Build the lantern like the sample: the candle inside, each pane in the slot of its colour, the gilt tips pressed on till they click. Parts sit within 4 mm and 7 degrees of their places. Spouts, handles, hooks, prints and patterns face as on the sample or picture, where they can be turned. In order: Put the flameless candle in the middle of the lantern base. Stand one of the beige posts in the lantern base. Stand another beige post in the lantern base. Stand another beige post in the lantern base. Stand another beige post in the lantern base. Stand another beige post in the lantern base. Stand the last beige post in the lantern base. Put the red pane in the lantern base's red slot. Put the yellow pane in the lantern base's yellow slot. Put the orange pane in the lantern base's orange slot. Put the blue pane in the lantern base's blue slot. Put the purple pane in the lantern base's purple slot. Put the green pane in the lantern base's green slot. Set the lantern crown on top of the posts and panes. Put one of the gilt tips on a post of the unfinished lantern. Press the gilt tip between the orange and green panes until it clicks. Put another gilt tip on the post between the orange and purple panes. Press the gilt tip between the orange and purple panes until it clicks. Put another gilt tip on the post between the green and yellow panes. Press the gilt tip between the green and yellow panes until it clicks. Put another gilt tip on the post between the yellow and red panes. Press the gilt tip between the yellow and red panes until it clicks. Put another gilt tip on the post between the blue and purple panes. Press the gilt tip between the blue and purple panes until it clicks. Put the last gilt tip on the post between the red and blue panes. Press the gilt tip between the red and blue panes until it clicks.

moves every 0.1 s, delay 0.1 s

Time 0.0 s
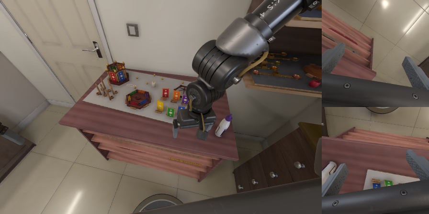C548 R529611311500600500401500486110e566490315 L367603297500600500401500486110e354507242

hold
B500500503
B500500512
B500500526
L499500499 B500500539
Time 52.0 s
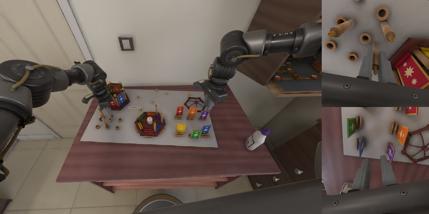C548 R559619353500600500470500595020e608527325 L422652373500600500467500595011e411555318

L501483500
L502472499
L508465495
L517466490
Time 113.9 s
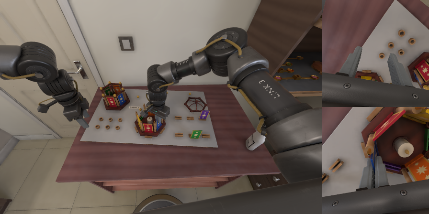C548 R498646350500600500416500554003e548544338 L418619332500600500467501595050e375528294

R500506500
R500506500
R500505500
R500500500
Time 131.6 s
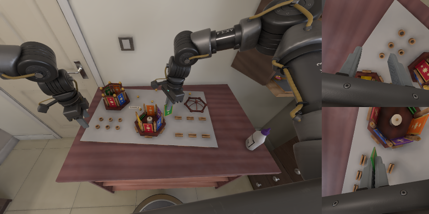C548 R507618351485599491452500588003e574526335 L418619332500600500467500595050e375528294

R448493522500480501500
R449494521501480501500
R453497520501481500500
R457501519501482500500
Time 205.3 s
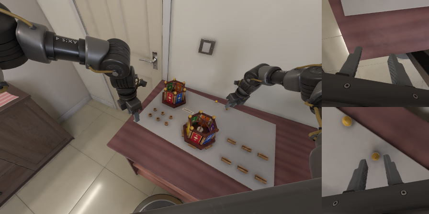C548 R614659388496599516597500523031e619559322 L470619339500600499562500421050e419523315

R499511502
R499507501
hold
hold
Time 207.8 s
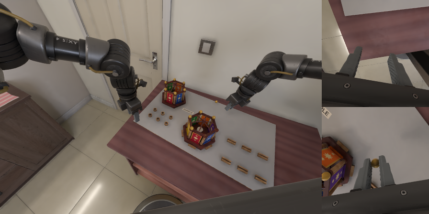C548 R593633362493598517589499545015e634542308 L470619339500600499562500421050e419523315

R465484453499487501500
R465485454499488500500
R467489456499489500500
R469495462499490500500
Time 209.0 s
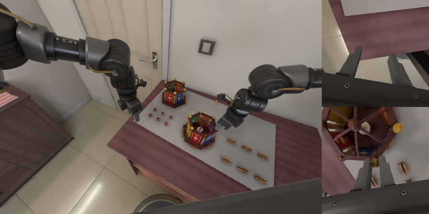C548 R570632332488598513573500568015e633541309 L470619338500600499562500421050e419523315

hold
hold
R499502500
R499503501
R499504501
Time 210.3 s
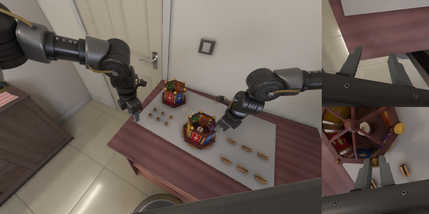C548 R570636332488598513573500568015e632542310 L470619339500600499562500421050e420523315

hold
R501500501500500500500
R500500500
hold
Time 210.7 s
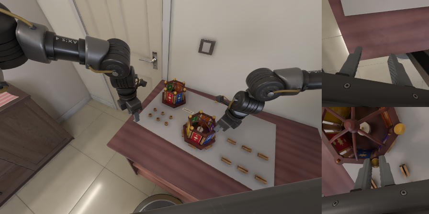C549 R570636332488598513573500568015e632542310 L470619338500600499562500421050e419523314

hold
hold
R500500500500500500510
R500500500500500500509
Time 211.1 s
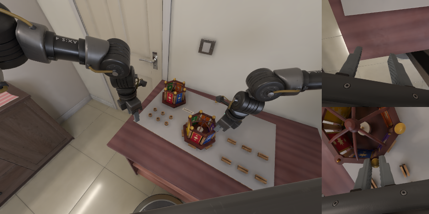C548 R570636332488598513573500568015e632542310 L470619339500600499562500421050e419523315

hold
hold
hold
R500497500500500499500
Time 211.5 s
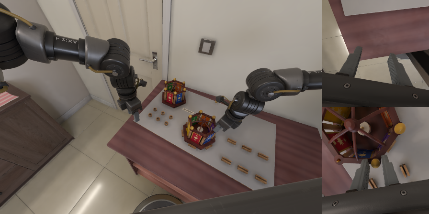C548 R570636332488598513573500568024e632542310 L470619339500600499562500421050e419523315

R501493500499500498500
R500490499496500496500
R500490499494500495500
R500492500493500493500
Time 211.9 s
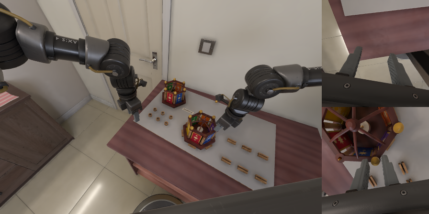C548 R570633332491599510573500568024e631540311 L470619339500600499562500421050e419523315

R500495500493500493500
R500497499494500495500
R500498499496500497500
R500499500498500498500
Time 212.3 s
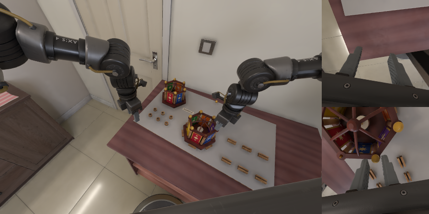C549 R570631332499600501573500568024e625537316 L470619338500600499562500421050e420523314

hold
hold
R500500499500500500476
hold
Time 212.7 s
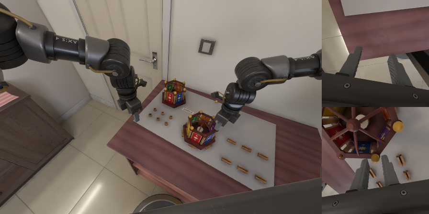C548 R570631332500600500573500568024e623536317 L470619339500600499562500421050e419523315

hold
hold
R500500500
R500504500
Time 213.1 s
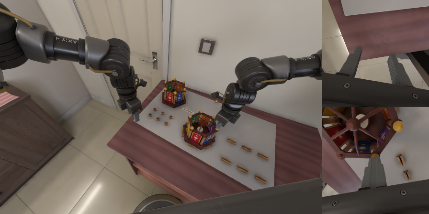C548 R570631332500600500573500568000e623536317 L470619339500600499562500421050e419523315

R500508500
R500511500
R500514500
R501516500
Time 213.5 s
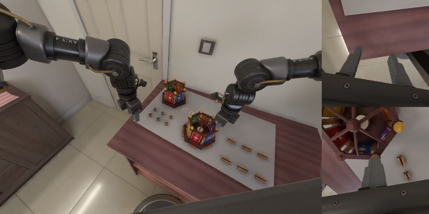C548 R570632333500600501573499568000e623537318 L470619339500600500562500421050e420523315

R503518500
hold
R504518500
hold
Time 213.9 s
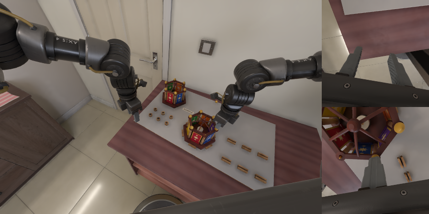C548 R570633333500600502573499568000e624538319 L470619339500600500562500421050e420523316

hold
R503513500
R503507500
R503495501
R503483503499502500531e503486495
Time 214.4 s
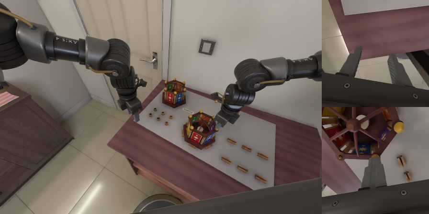C548 R570632332500600501573499568000e623537318 L470619339500600500562500421050e420523315

R503474509501505501500e504482492
R505473515502509502500e506485490
R509483526503514502500e509493491
R514495537504520503500e507501494
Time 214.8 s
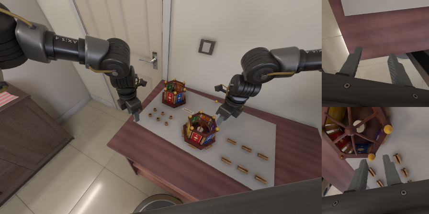C548 R572624336499600502579500562031e625532315 L470619339500600500562500421050e420523315

R518507547505524503500
R520515553506527503500
R520519553507528502500
R520520554508529502500
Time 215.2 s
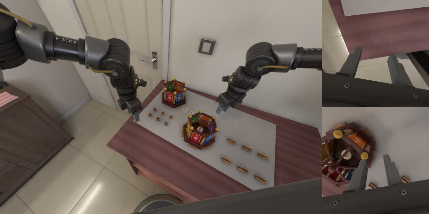C549 R578626354496600509594500534031e626534314 L470619338500600499562500421050e419523314

R520519553508528501500
R521520554508528500500
R522522554508528500500e482516517
R522523553508528499500e479517518
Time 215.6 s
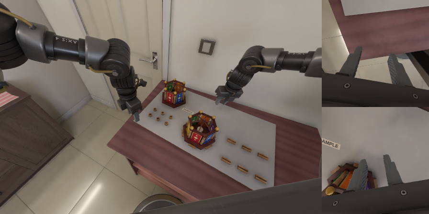C548 R587634375501598519600500496031e623541318 L470619339500600500562500421050e419523315

R520524550508526498500e474518520
R518524546507524498500
R516524540506521498500
R513523533505518498500
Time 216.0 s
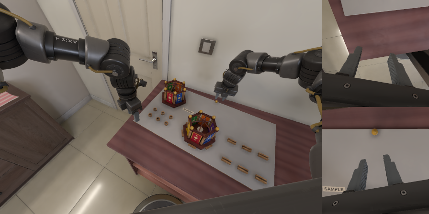C548 R595643393510596526593500463031e614548326 L470619338500600499562500421050e419523314

R510524524504513498500
R507522517503509498500
R503517510502505499500
R500511505
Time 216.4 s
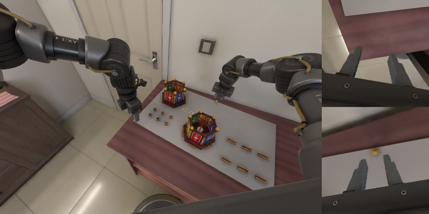C548 R599652402517595527585500448031e604557331 L470619338500600499562500421050e419522314

R500506501501501500500
hold
hold
hold
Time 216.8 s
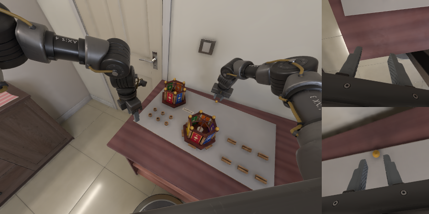C548 R599654403517594528585500447031e603559332 L470619339500600499562500421050e419523315

R501503500
R502507502
R503513504
R504517505
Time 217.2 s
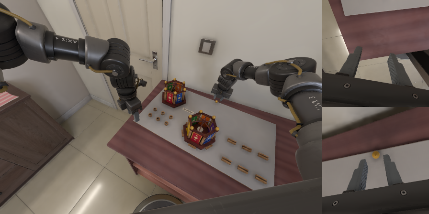C548 R600656403517594528585500447031e602560332 L470619339500600499562500421050e419523315

R504518505
R504516504
R502511503
R501507502
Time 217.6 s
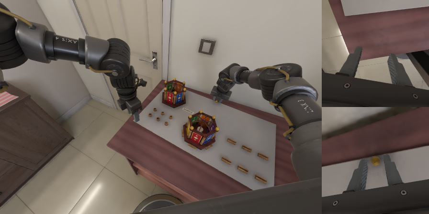C548 R601662405517594528585500447031e599566332 L470619338500600499562500421050e419523314

R500503501500500500500
R500501500
hold
R500499500500500500469
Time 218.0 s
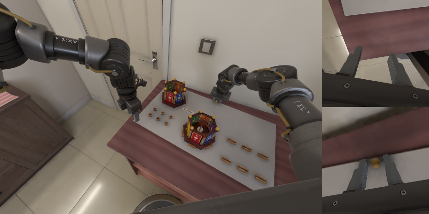C548 R601664406517595528585500447031e597568333 L470619338500600499562500421050e419522314

hold
hold
R500500500
R500499500
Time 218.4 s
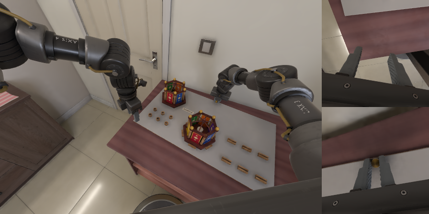C548 R601663406517595528585500447016e597568333 L470619339500600499562500421050e419523315

R500495500
R500489500
R499478499
R498469496500501500500
R494463488500504500500
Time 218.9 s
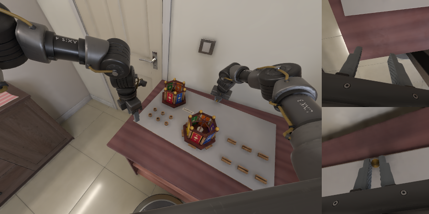C548 R601660406517594528585500447015e599565333 L470619338500600499562500421050e419522314

R489463479500508500500
R482464468499512500500e519470492
R478466459499515500500e514471493
R474469453499517500500
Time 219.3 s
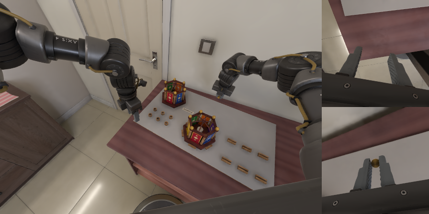C548 R597646399520594527580501439015e606554330 L470619338500600499562500421050e419523315

R473473450499518500500
R472476449499519500500e498477499
R471478448499520500500e488466502
R471480447499520500500e480461504
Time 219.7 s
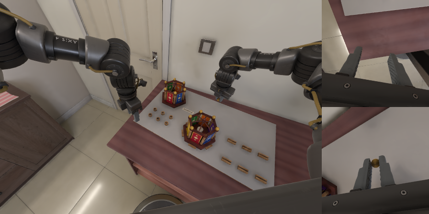C548 R587635381525594522564501423015e610545328 L470619339500600499562500421050e419523315

R470482446499520500500e477460503
R470483445499520500500e474464503
R470485445499520500500e471466503
R470487445499520500500e466468503
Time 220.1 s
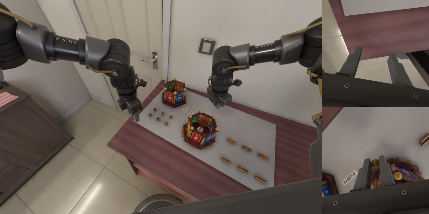C548 R576627361529594515542501409015e602530329 L470619338500600499562499421050e420523315

R470489445498520500500e466474503
R471493447498519500500
R472498450499518500500
R477505457499516500500
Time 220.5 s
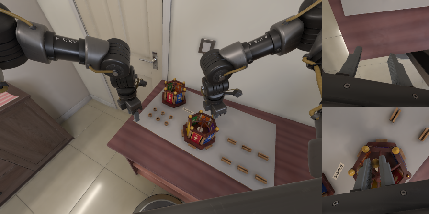C548 R565623340532595507518501402015e590520330 L470619339500600499562500421050e420523315

R480511464499514500500
R485517473499510500500
R490520482499507500500
R495518490
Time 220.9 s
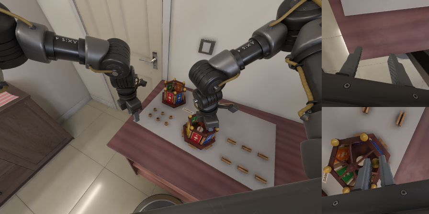C548 R557626326533594501500501400015e581523333 L470619339500600499562500421050e419523315

R498513496
R499507499
hold
hold
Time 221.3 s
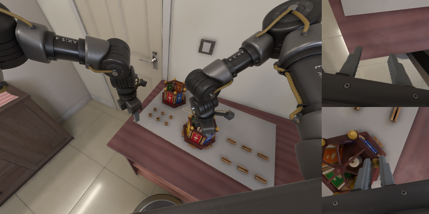C548 R555632323533594499496500400015e578528335 L470619338500600499562500421050e419523314

hold
R500501499
R500502498
R500504498
R500505499
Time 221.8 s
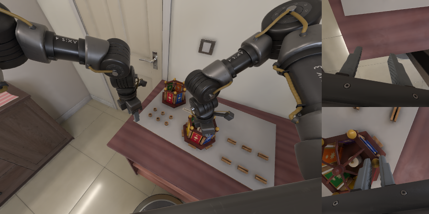C548 R555632323533594499496500400015e578529335 L470619338500600499562500421050e419523315

R500506500
R500506500
R500505500
R500505500
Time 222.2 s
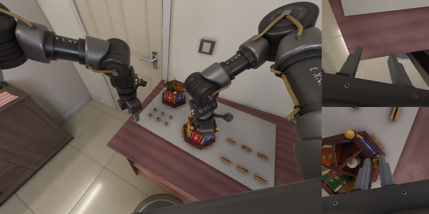C548 R555634323533594499497500400015e578531336 L470619339500600499562500421050e419523315

R500505500e497501501
R499506499
R500500500
Re505503500
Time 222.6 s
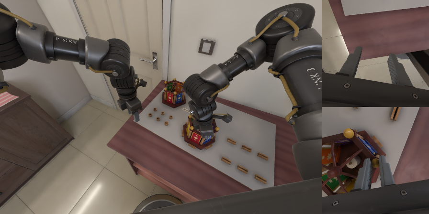C548 R555635323533594499497500400015e577531337 L470619339500600500562500421050e420523315

hold
hold
hold
hold
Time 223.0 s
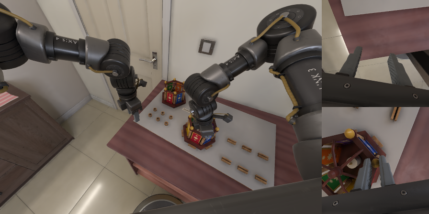C549 R555635323533595499497500400015e577532336 L470619338500600499562500421050e419523314

R499500500500500500510
R500500500500500500509
hold
hold
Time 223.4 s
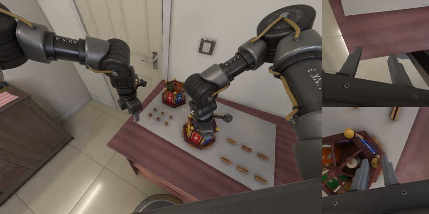C548 R555635323533594499497500400025e578532336 L470619338500600499562500421050e420523315

hold
R499496500
R499491500500500501500
R500486500500500504500
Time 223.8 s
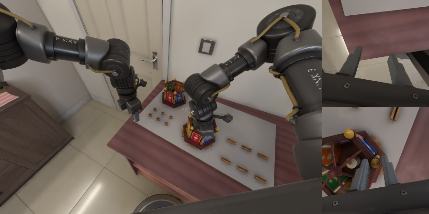C548 R555635323533594499497500400024e578531336 L470619339500600499562500421050e419523315

R500485500500500507500
R500489499501500511500
R500495500501500514500
R500501500500500515500
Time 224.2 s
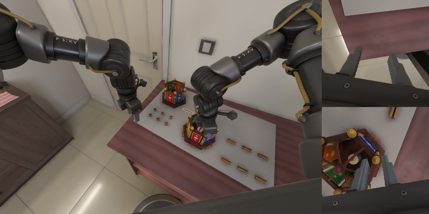C548 R555630323525597499497500400024e586527334 L470619339500600499562500421050e420523315

R500504500500500514500
R499504500500500512500
R499503500501500509500
R499502500500500506500
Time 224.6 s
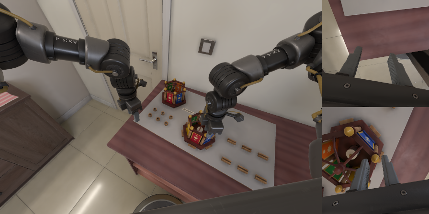C548 R555631323506600500497500400024e602530329 L470619338500600499562500421050e419523314

R499501499500500504500
hold
R500500500
hold
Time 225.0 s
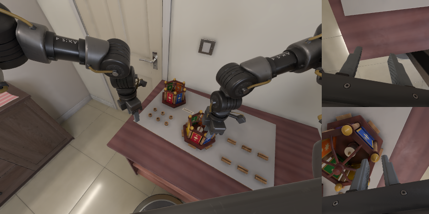C548 R555631323500600500497500400024e607532327 L470619339500600499562500421050e419523315

R500500500500500500476
hold
hold
hold
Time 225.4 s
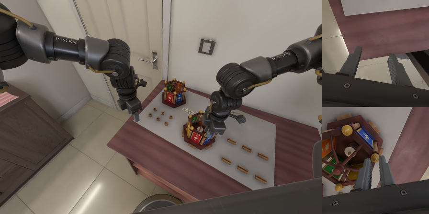C548 R555631323500600500497500400008e607532327 L470619339500600499562500421050e419523315

hold
hold
R499501500
R499504500
R500508500
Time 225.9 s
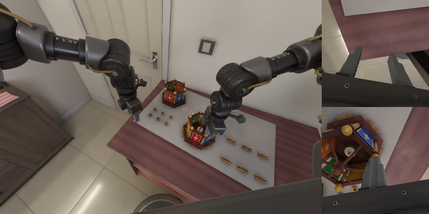C548 R554631323500600500497500400000e607532327 L470619339500600499562500421050e419523315

R501510499
R501512499
R501514500
R502516501
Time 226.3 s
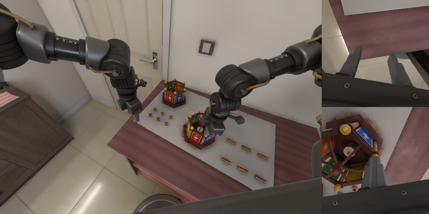C548 R554632324500600501497501400000e608534328 L470619339500600500562500421050e420523316

hold
hold
hold
R503511500
R503505500e499500500
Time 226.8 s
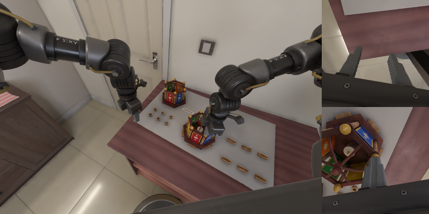C548 R554633324500600501497501400000e608534328 L470619339500600500562500421050e420523316

R504494500e501491497
R505482500499501500540e506483492
R513470498500501500540e518478484
R524467495500500500540e529479475
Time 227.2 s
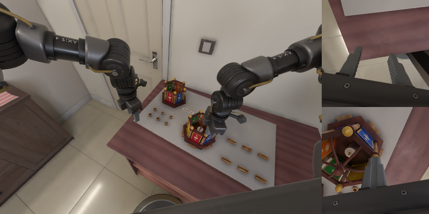C549 R555630323500600500496500400002e608530325 L470619338500600499562499421050e419522314

R538471493500500500529e544483465
R548478492e551494458
R554485492500500500500e555503453
R555490492
